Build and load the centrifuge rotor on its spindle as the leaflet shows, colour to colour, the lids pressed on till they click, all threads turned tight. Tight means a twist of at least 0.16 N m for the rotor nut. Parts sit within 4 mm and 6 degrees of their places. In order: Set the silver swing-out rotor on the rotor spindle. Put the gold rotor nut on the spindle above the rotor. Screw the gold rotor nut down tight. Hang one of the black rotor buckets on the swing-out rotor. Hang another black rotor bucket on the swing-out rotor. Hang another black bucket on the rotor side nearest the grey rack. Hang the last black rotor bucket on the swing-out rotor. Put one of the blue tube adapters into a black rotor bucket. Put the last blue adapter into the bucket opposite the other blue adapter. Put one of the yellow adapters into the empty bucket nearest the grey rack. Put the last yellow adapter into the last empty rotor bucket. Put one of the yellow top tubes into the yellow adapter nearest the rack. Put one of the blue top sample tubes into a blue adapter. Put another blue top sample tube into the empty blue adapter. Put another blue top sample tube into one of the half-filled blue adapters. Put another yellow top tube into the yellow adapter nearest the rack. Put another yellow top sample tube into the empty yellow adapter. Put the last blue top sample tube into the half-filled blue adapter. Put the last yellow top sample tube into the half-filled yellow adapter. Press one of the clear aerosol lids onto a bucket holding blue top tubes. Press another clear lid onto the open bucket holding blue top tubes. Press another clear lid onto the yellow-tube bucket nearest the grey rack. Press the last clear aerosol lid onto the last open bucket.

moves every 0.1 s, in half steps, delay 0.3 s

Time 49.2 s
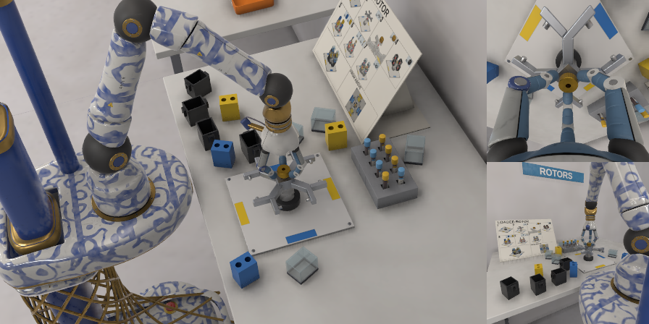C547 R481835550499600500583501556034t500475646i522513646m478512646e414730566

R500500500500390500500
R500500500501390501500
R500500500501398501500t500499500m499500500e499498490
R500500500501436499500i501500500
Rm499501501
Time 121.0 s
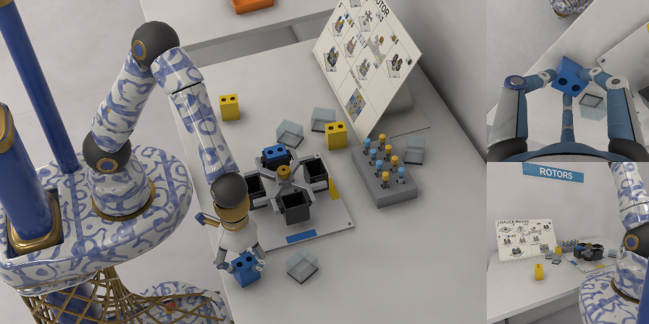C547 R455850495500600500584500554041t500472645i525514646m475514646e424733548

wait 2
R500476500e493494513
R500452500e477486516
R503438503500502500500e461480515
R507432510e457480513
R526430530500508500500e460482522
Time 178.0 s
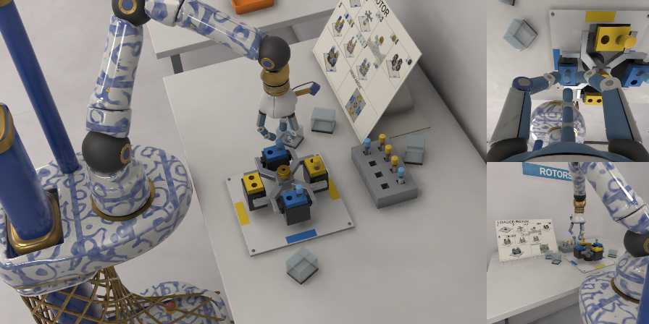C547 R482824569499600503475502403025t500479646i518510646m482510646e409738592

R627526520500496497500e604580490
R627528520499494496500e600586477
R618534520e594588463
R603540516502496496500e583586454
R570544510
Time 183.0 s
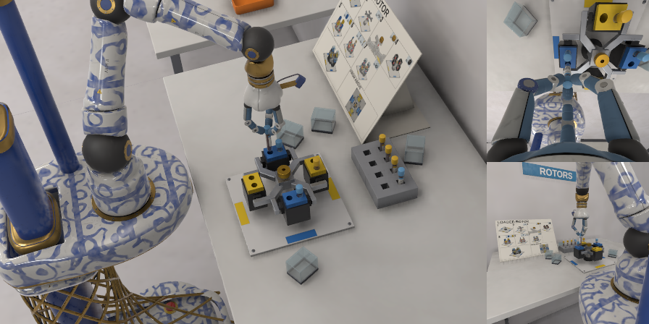C547 R473817567500600500475500403011t500486645i511507646m488507646e398732587

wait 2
R500500500i492494495m509495495
R500504500
R500508500
R500510500
R500512500
R500512500
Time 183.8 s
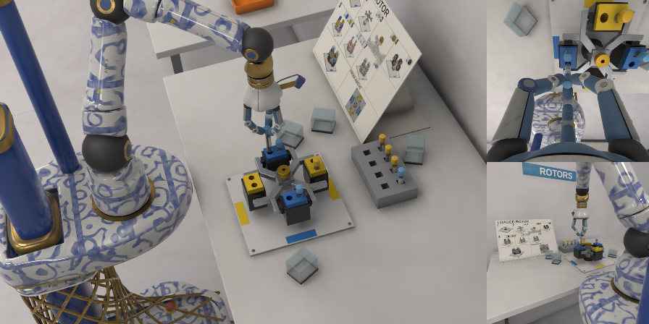C547 R473817568500600500475500403011t500486645i512506646m488506646e398732588

R500510500
R501510499
R500510497
R500510500
R499510501
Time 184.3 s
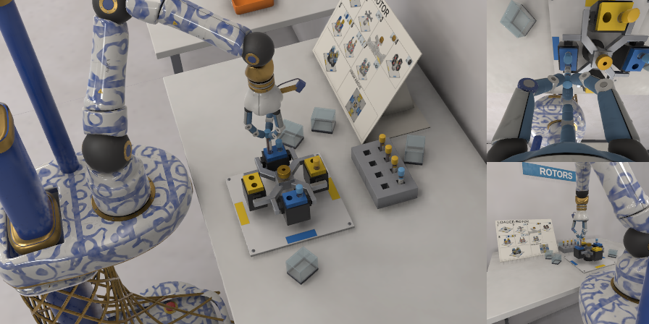C547 R473821567500600500475500403011t500486645i512506646m488506646e399733588

R500512500
R500512500
R500510500
R500510500
R500510500
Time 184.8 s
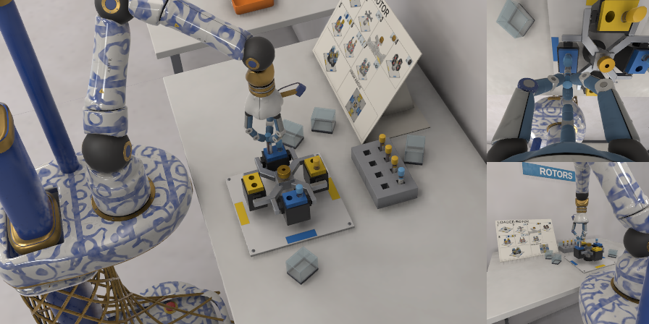C547 R473823567500600500475500403011t500486645i512506646m488506646e400733589

R500510500
R500510500
R500512500
R500512500
R500510500
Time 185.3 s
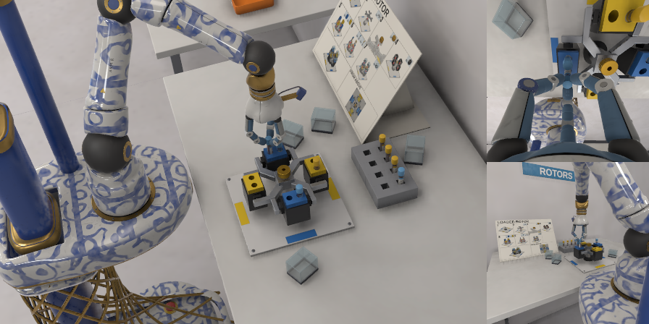C547 R473827568500600500475500403011t500486645i512506646m488506646e401734590

R500510500m508494495
R499510499
R499510499
R500510500
hold
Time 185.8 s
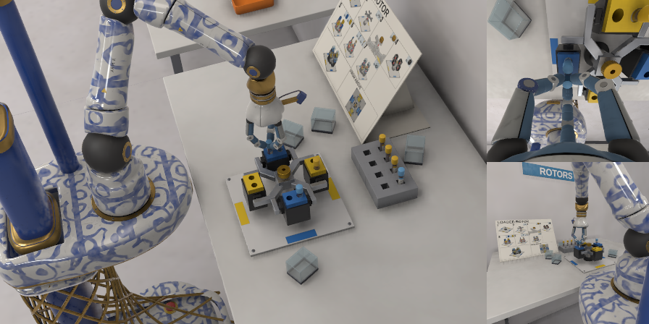C547 R473829568500600500475500403011t500486646i512506646m488506645e402735590

hold
R500500500
hold
hold
hold
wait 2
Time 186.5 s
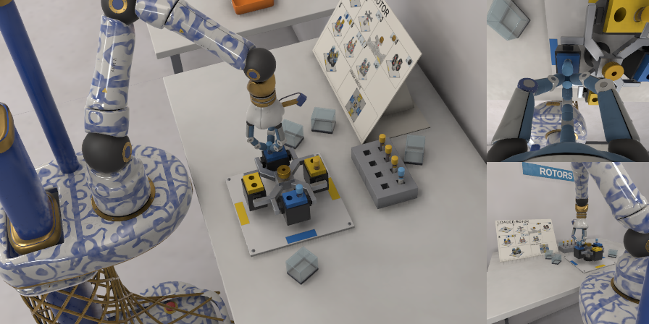C547 R473831567500600500475500403012t500485646i512506646m488506646e403735590

Rt500504498i496497498m505497498
Rt500501500i499500500m501500500
Rt500499500i501500500m499500500
Rt500498500i501501500m499501500
Rt500498500i502501500m498501500
Rt500497500i502501500m498501500
Ri503501500m497501500
Rt500498500i503502500m497502500
Rt500498500i503502500
R500496500m498502501
R499478499
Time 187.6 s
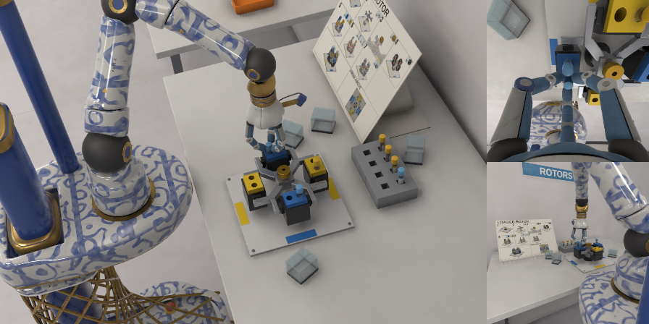C547 R473831567500600500475500403019t500481646i515508646m484508646e403735590

R500460500t500499501i501501501
R503456500
R513464502501500499500
R535480505500498497500m500501500
R562492510500494497500
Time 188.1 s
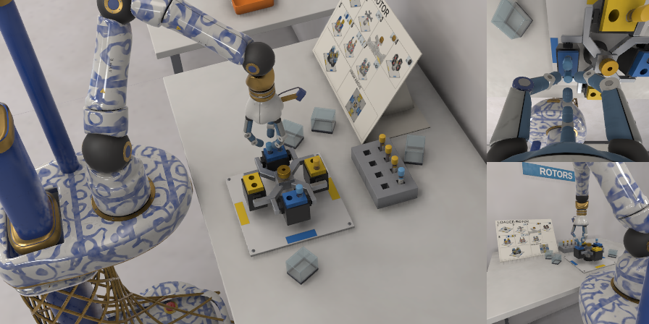C547 R474824568501600500475501403025t500479647i518510647m482510647e400733589

R587506517500490494500
R607514520502488493500
R614518521503488492500
R617520522503488492500e586556507
R615520520502488490500e585562502
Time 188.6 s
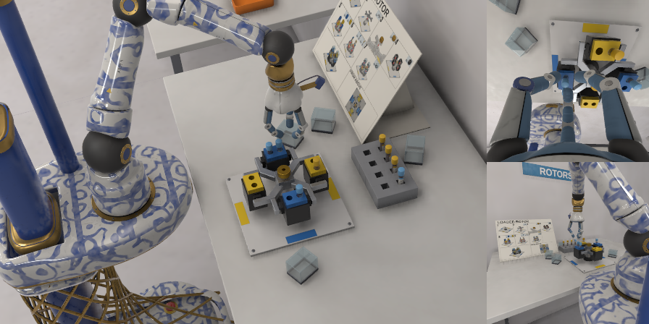C547 R489823570503600501480501402026t500479647i518510647m482511647e409737590

R617522522502488490500
R617522522502488490500
R614524521503488489500
R604530520503488489500
R590536517502490490500
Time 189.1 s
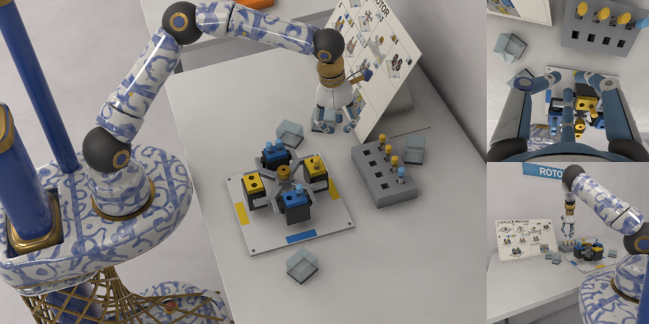C547 R522828577509600502492503400026t500479647i518510647m482511647e437757589

R563538512
R534534507
R513520505502498496500
R504506502
hold
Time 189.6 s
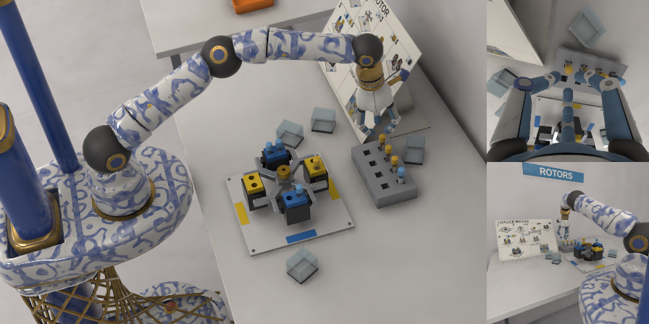C547 R542837580513599503499503400026t500479647i518510647m482511647e452772582

hold
hold
R501514499t500504500i497498500m503498500
R503528497t500506500i495497500m505497500
R503532500
R503526500t500506500i495497500m505497500
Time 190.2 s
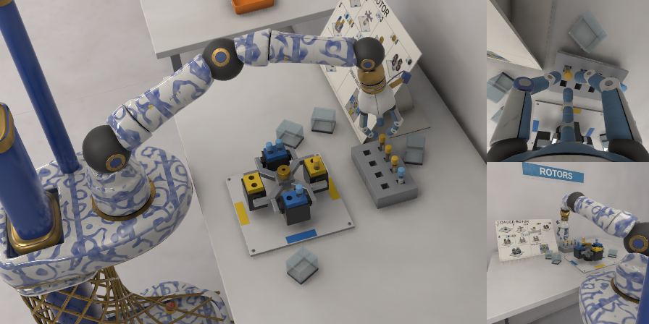C547 R543839581515599504500504400026t500479647i518510647m482511647e453774582

R500516500t500503499i496498499m503498499
Rt500506497i493496496m507496496
R500500500501500499500t500508495i489494493m511494493
Rt500508496i489493493
hold
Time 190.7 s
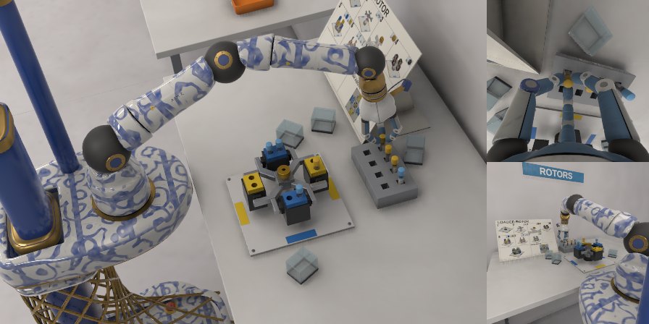C547 R543845581514599504500504400013t500486647i513507647m487508647e453776582

hold
Ri490495494m509494495
hold
hold
R500478500
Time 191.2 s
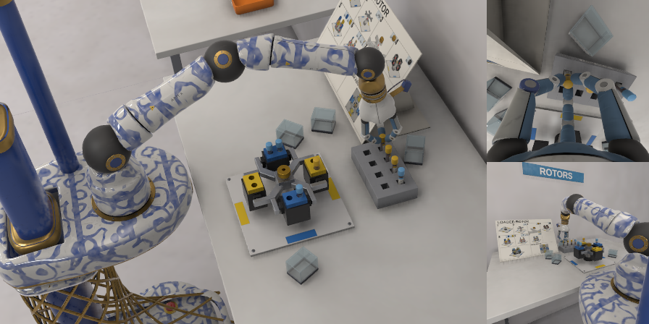C547 R543845581515599504500504400011t500487646i512507646m488507646e453776582

R500454500
R499438499
R497434497
R489444494499498501500e490482498
R475456488499496501500
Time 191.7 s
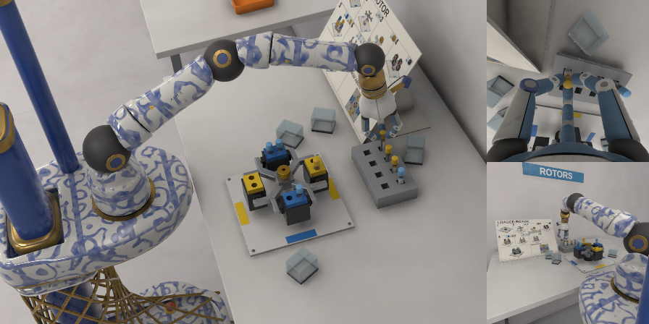C547 R543839581515599504500505400011t500487646i512507646m488507646e453773581

R451464477499492501500
R426462463500486503500
R406464454498484504500
R400466449498482504500
R398468448498480504500e424424501
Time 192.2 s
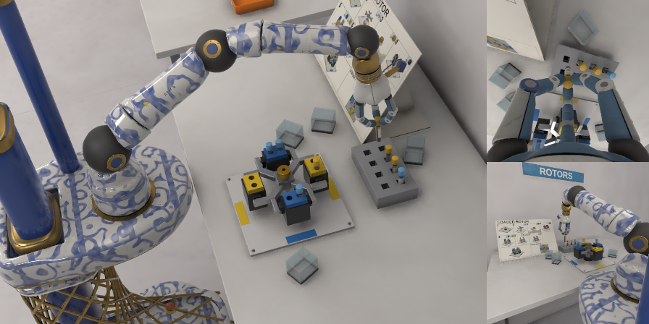C547 R538827578515599504503504400011t500487646i512507646m488507646e448765582

R398468448497482506500e427432492
R405472452497484506500e433442484
R418480457498486504500
R443494469498490504500
R468506484498492504500
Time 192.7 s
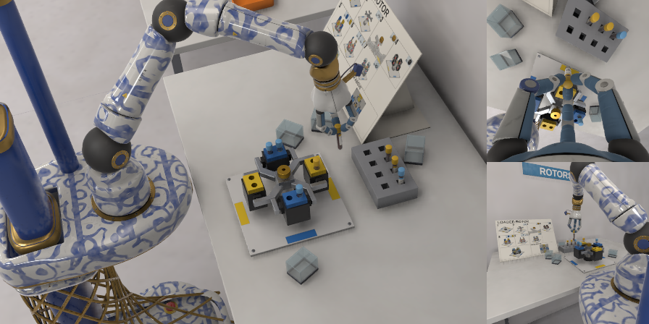C547 R510817564512599506520504402011t500487646i512507646m488507646e423740582

R487508493i491494495m510495495
hold
R499500499
hold
hold
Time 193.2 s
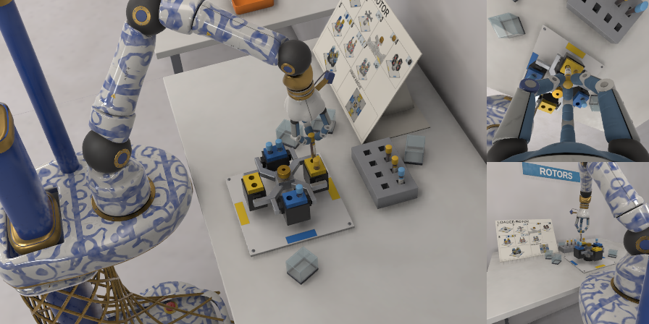C547 R499817558510599507528504404011t500487646i512507646m488507646e418735579

hold
R501502499500500503500
R501506499500500506500
R503510500501500504500
R503512500
R500510500
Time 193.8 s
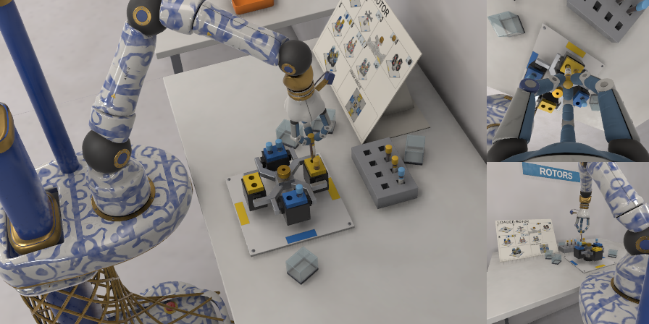C547 R499817558508599506527504404011t500487646i512507646m488507646e419736579

R499510499
R500510500
R500510500
R500510500
R500512500
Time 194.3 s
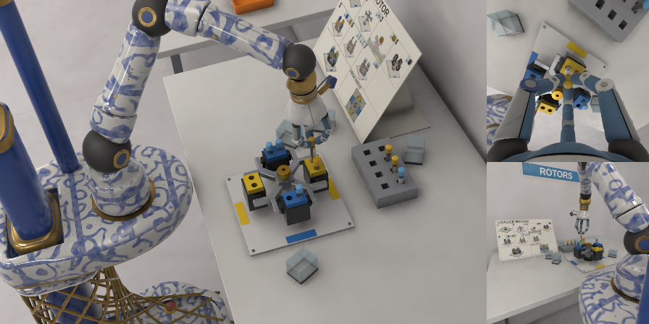C547 R499820558507600507527505404011t500487646i512507646m488507646e420737580

R500512500
R500510500
R500510500
R500510500
R500510500
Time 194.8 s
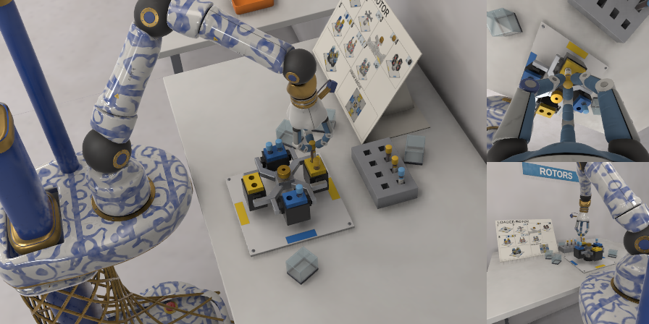C547 R499823558507600507527505404011t500487646i512507646m488507646e421738580

R499510499
R500510500
R500510500
R500512500t500508496i490495496
R500512500
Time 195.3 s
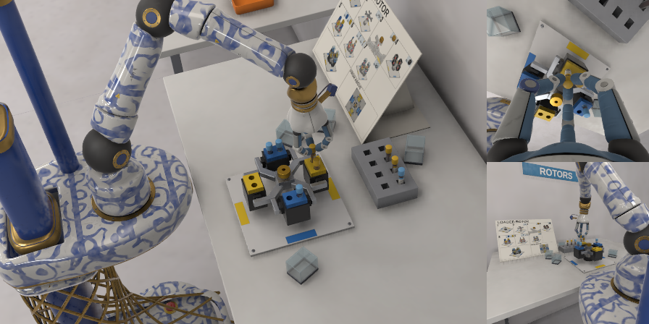C547 R499826558507600507527505404011t500487646i512507646m488507646e422739580

R500510500
R499510499
R499512499
R500510500
R501508501
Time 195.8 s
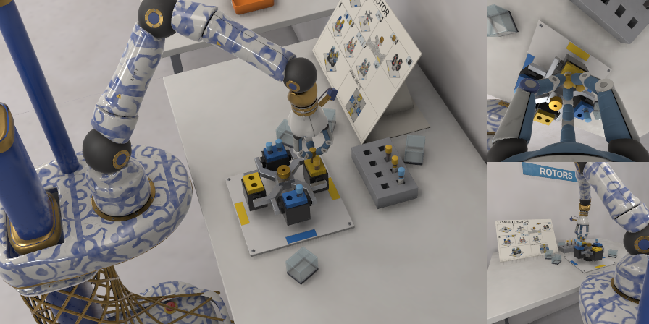C547 R499829558507600507527505404011t500487646i512507646m488507646e423739581

hold
R500500500
hold
R500500500
hold
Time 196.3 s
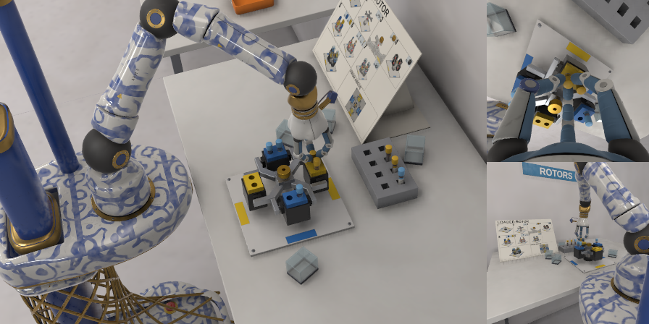C547 R499831558507600507527505404011t500487646i512507646m488507646e424740581

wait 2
Rt500507497i491495495m508495496
Rt500503499i496498498m504498498
R500500500500502500500t500499500i501500500m499500500
Rt500499500i501501500m499501500
Rt500498500i501501500m499501500
Rt500498500i502501500m498501500
Rt500495500i504503500m496502500
Ri504502500m496502500
Rt500496500
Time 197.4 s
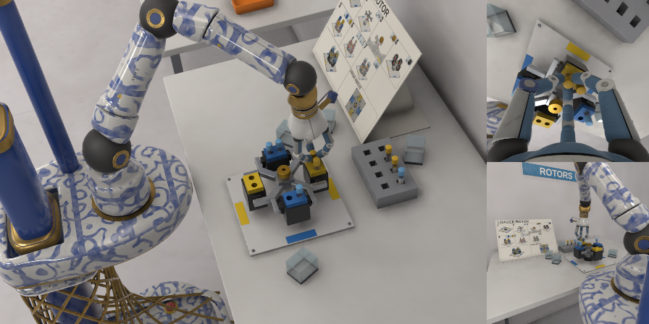C547 R499831558507600507526505404015t500485646i514508647m487508646e424740581

R500496500i502501500
R499478499
R499458499m499500500
R503456500
R514466503
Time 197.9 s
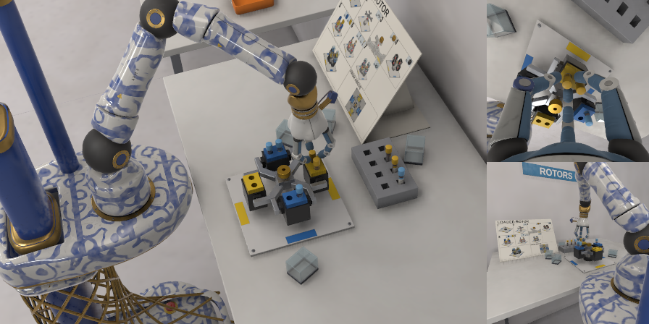C547 R499830558507600507526505404025t500480646i518510647m483510646e423739581

R541484511499498499500
R567502519499496499500
R593518528497496497500
R610528531497496494500
R617534533499496493500
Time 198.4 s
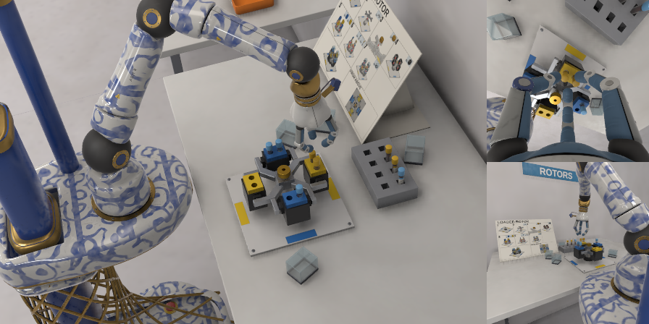C547 R505822559508600506528504404026t500479646i518511647m482510646e427742580

R615536531499494493500
R608542530497496491500
R594548527499496490500
R562546519
R532538508
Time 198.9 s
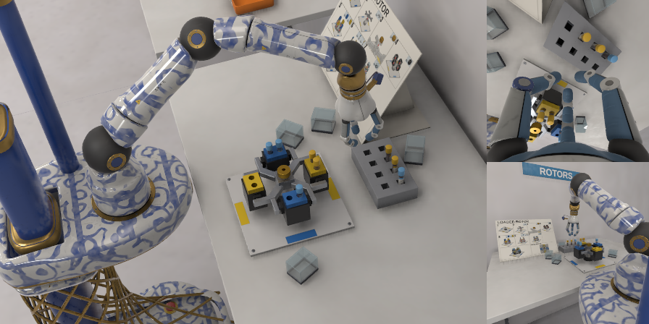C547 R534830567510599504532500405026t500479646i518511647m482510646e449764578

R513520505
hold
R501502501
hold
hold
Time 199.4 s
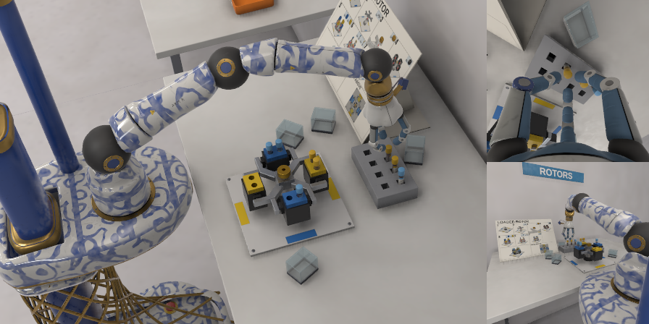C547 R545839571513599503533499406026t500479646i518511647m482510646e456774574

hold
R501512499t500502500i497498500m502499500
R503524500501500499500t500504500i495497500m504498500
R504530502t500504500e503516509
R504524502t500504500i495497500m504498500
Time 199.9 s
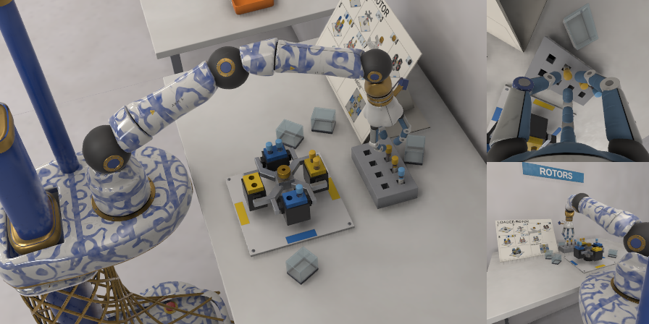C547 R545839571514599504533499406026t500479646i518511647m482510646e456774574

R501514501t500504500i496498500m504498500
Rt500504500m504498500
Rt500501499i497498498m502499499
Rt500504497i493496495m506496496
Rt500507496i489493493m510494494
